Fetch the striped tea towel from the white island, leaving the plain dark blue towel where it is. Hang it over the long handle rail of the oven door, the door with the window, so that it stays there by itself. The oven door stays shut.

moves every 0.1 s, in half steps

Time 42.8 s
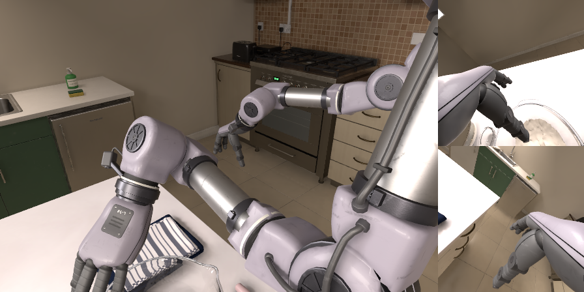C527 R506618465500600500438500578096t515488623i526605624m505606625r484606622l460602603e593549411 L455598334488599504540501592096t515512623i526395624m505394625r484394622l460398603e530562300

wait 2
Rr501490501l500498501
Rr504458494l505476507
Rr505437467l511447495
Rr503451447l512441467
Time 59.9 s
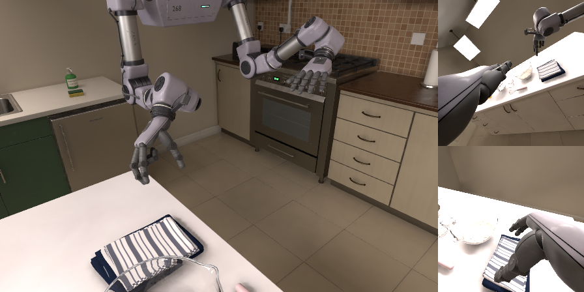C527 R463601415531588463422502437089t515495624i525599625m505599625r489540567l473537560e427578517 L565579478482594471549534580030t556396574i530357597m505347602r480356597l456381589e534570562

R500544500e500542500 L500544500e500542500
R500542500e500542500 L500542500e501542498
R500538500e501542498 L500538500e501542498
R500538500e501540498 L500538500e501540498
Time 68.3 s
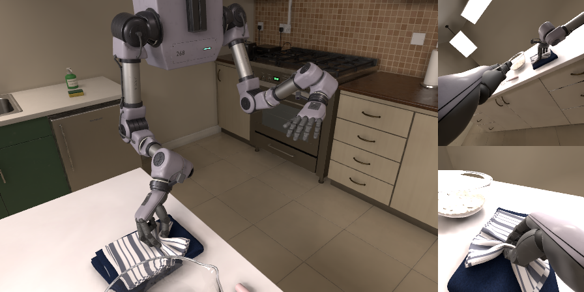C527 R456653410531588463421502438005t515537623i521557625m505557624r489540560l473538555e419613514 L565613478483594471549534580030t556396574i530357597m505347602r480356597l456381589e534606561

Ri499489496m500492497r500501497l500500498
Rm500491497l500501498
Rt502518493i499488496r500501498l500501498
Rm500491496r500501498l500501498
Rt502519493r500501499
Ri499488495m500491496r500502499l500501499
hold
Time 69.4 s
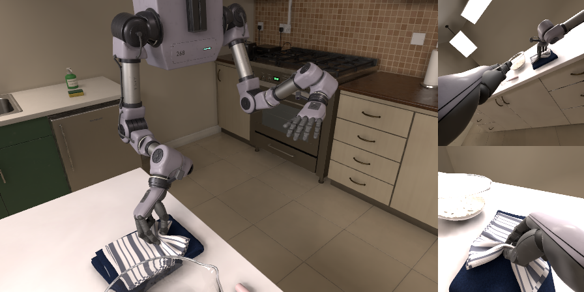C527 R455649410531588463421502438005t515536624i521556625m505556625r488543555l472540551e418613513 L565613478482594471549534580030t556396574i530357597m505347602r480356597l456381589e534606561

R490436491500498500500
R490418491500492500500
R492404491500486500500
R495402496500480500500
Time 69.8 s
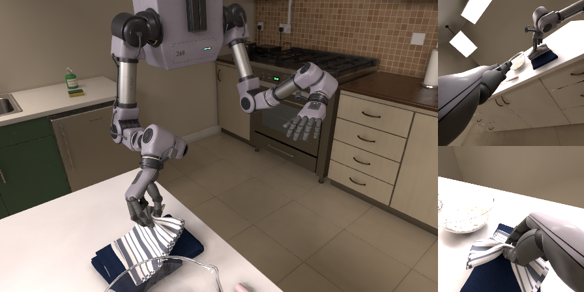C527 R454631408534587465426502433005t516536624i521556625m505556624r488543555l472540551e413612508 L565613478482594471549534580030t556396574i530357597m505347602r480356597l456381589e534606561

R502400499500474500500
R513410504498468499500
R527420508494466498500
R540444513490468499500
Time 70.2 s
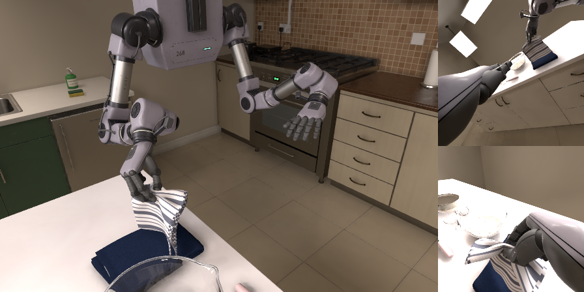C527 R458612410541586471444499417005t516536624i521556625m505555624r488543555l472540551e405609501 L565613478482594471549534580030t556396574i530357597m505347602r480356597l456381589e534606561

R554460515487468496500
R560468517485470496500t501520492
R560470517485470496500
R559472519485468496500
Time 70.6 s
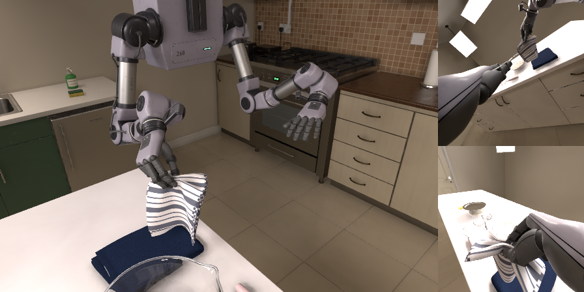C527 R471605413550582473464491407004t517536624i521556625m505555624r488543555l472540551e413612505 L565613478483594471549534580030t556396574i530357597m505347602r480356597l456381589e534606561

R560470517485468496500
R562470517485470496500
R562470517485470496500
R562470517485468496500
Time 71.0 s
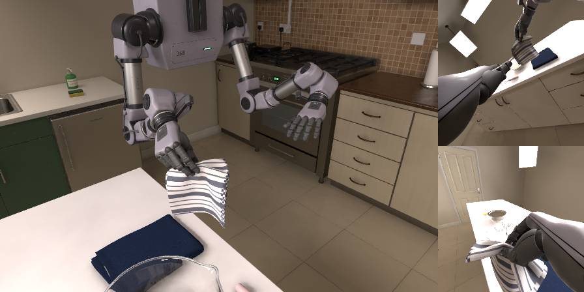C527 R484598417558578476486480403004t517536624i521556625m505555624r488543555l472540551e423613509 L565613478483594471549534580030t556396574i530357597m505347602r480356597l456381589e534606561

R560470517485468496500
R560472517485470496500
R562470517485470496500
R560470517485470496500
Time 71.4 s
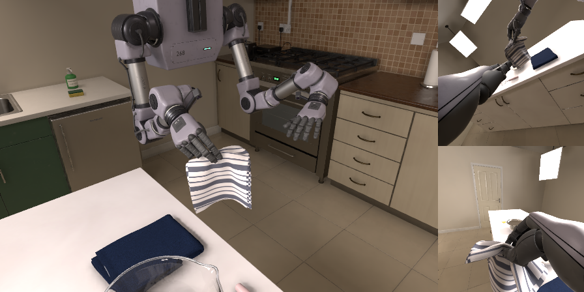C527 R498592421564574481507469405004t517536624i521556625m505554624r488543555l472540551e433613511 L565613478483594471549534580030t556396574i530357597m505347602r480356597l456381589e534606561

R560470517485468496500
R560472517485468496500
R562470516485468496500
R562470516487470496500
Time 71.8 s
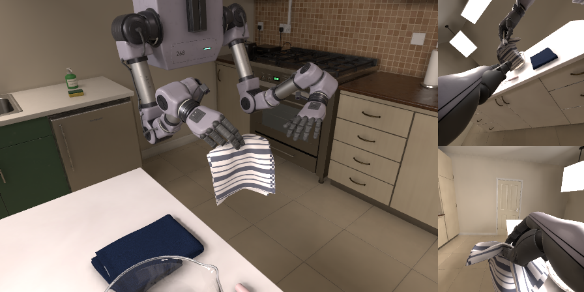C527 R512585425570571488528458414004t518536624i521556625m505554624r488543555l472540551e442612509 L565613478483594471549534580030t556396574i530357597m505347602r480356597l456381589e534606561

R560470517487470496500
R562468517485468494500i499488496
R562470516485468496500
R560470515485468496500
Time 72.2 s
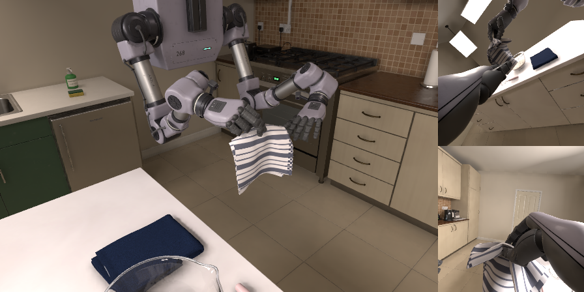C527 R525578428574568496545447428004t518536624i521556626m505554624r488543555l472540551e450610505 L565613478483594471549534580030t556396574i530357597m505347602r480356597l456381589e534606561

R560470517487468496500t500520492i499487495m500493497
R560470517487470496500
R560470515485470496500
R552474513487474496500t500521492
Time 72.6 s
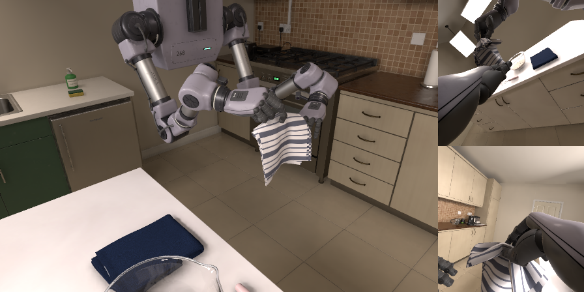C527 R538572432575566506558439446003t518536624i521556626m505553624r488543555l472540551e457606499 L565613478483594471549534580030t556396574i530357597m505347602r480356597l456381589e534606561

R545478511490478497500
R531486509492484498500
R521490506494488498500
R512494503
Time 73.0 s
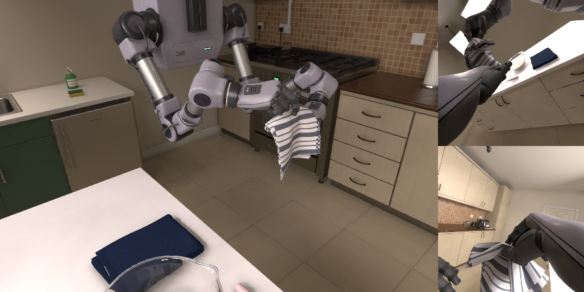C527 R545569434575565510562436456003t518536624i521556626m505553624r488543555l472540551e462603495 L565613478483594471549534580030t556396574i530357597m505347602r480356597l456381589e534606561

hold
hold
hold
hold
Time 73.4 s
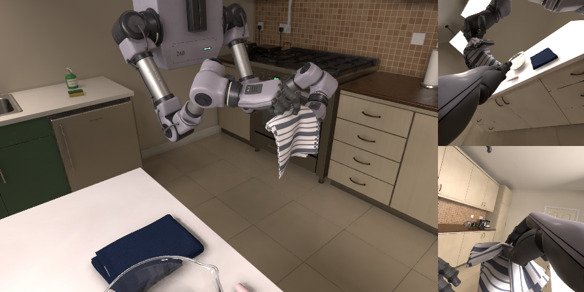C527 R545568434575565511562436456003t518536624i521556626m505553624r488543555l472540551e463603495 L565613478482594471549534580030t556396574i530357597m505347602r480356597l456381589e534606561

hold
hold
hold
R500500500500498500500
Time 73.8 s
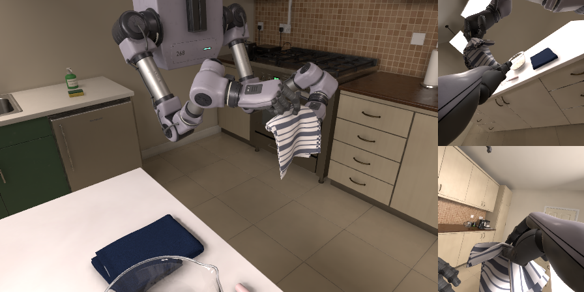C527 R545569434575565511562436456003t518536624i521556626m505553624r488543555l472540551e463603495 L565613478483594471549534580030t556396574i530357597m505347602r480356597l456381589e534606561

hold
hold
hold
hold
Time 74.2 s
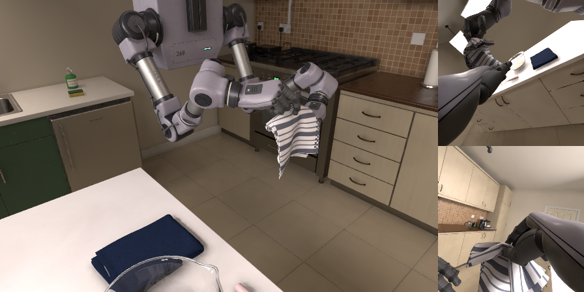C527 R545569434575565511563436456003t518536624i521556626m505553624r488543555l472540551e462603494 L565613478483594471549534580030t556396574i530357597m505347602r480356597l456381589e534606561

B500501501
B499505504
B499510508
B498514512
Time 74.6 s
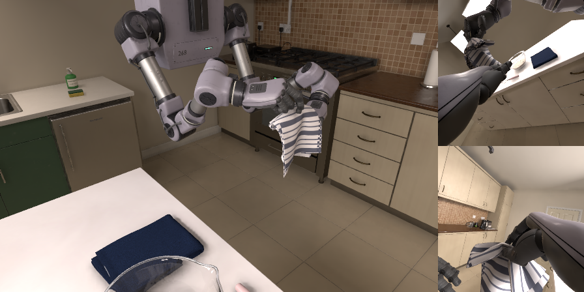C527 R549569437575565512563436457003t518536624i521556626m505553624r488543555l472540551e464603496 L568613482483594471548534581030t556396574i530357597m505347602r480356597l456381589e536606564

B498518516
B497523520
B496528524
B495532527
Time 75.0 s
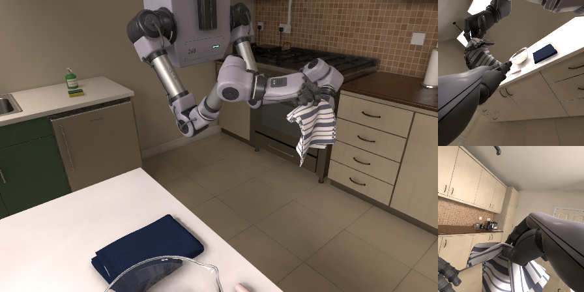C527 R564568451574565517566436461003t518536624i521556626m505553624r488543555l472540551e475603503 L580613497485594470542534584030t556396574i530357597m505347602r480356597l456381589e542606575

B495536530
B495538533
B494542537
B493547540
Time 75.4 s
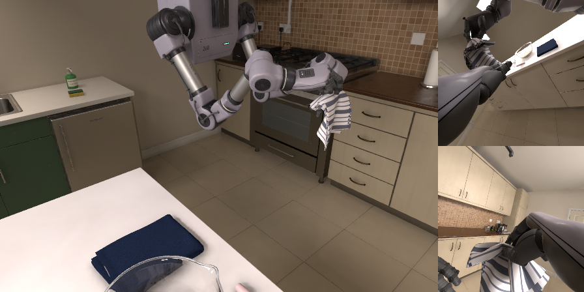C527 R586568475572565525570436468003t518536624i521556626m505553624r488543555l472540551e491603517 L598613522488594468533534588030t556396574i530357597m505347602r480356597l456381589e551606596

L499500502502500501500 B492551544
B491553546
L499500498 B491556548
B490560551
